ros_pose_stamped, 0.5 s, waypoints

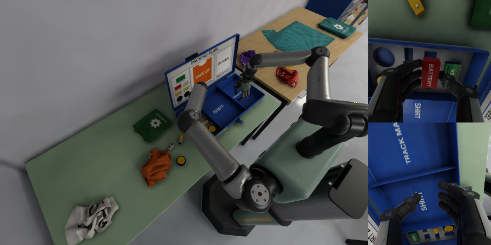R 510 -339 150, -1 0 -100, -99 13 1, 34, tips 0 -27 145, 23 25 147, 0 25 147, -23 25 147. L 598 22 89, 1 0 -100, 100 2 1, 29, tips 0 25 145, 23 -22 147, 0 -22 146, -23 -23 146. Base. Camera 170 489 1053, 39 -35 -85, -64 -77 3
right_pose: {position: {x: 0.5096, y: -0.3387, z: 0.1497}, orientation: {x: 0.658, y: -0.753, z: -0.003, w: 0.005}}
right_gripper: {position: 0.0339}
right_thumb: {thumb_x: 0.0000, thumb_y: -0.0268, thumb_z: 0.1449}
right_index: {index_x: 0.0230, index_y: 0.0251, index_z: 0.1467}
right_middle: {middle_x: 0.0000, middle_y: 0.0248, middle_z: 0.1465}
right_ring: {ring_x: -0.0230, ring_y: 0.0247, ring_z: 0.1467}
left_pose: {position: {x: 0.5983, y: 0.0224, z: 0.0887}, orientation: {x: 0.698, y: 0.716, z: 0.002, w: 0.002}}
left_gripper: {position: 0.0295}
left_thumb: {thumb_x: 0.0000, thumb_y: 0.0251, thumb_z: 0.1448}
left_index: {index_x: 0.0230, index_y: -0.0218, index_z: 0.1466}
left_middle: {middle_x: 0.0000, middle_y: -0.0221, middle_z: 0.1464}
left_ring: {ring_x: -0.0230, ring_y: -0.0227, ring_z: 0.1465}
base: {forward: 0.0000, left: 0.0000, turn_left: 0.000}

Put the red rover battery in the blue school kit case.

right_pose: {position: {x: 0.5095, y: -0.3386, z: 0.1498}, orientation: {x: 0.658, y: -0.753, z: -0.003, w: 0.005}}
right_gripper: {position: 0.0336}
right_thumb: {thumb_x: 0.0000, thumb_y: -0.0263, thumb_z: 0.1451}
right_index: {index_x: 0.0230, index_y: 0.0250, index_z: 0.1467}
right_middle: {middle_x: 0.0000, middle_y: 0.0242, middle_z: 0.1465}
right_ring: {ring_x: -0.0230, ring_y: 0.0241, ring_z: 0.1466}
left_pose: {position: {x: 0.5987, y: 0.0224, z: 0.0758}, orientation: {x: 0.698, y: 0.716, z: 0.002, w: 0.002}}
left_gripper: {position: 0.0150}
left_thumb: {thumb_x: 0.0000, thumb_y: 0.0154, thumb_z: 0.1420}
left_index: {index_x: 0.0230, index_y: -0.0160, index_z: 0.1448}
left_middle: {middle_x: 0.0000, middle_y: -0.0165, middle_z: 0.1455}
left_ring: {ring_x: -0.0230, ring_y: -0.0179, ring_z: 0.1454}
base: {forward: 0.0000, left: 0.0001, turn_left: 0.000}
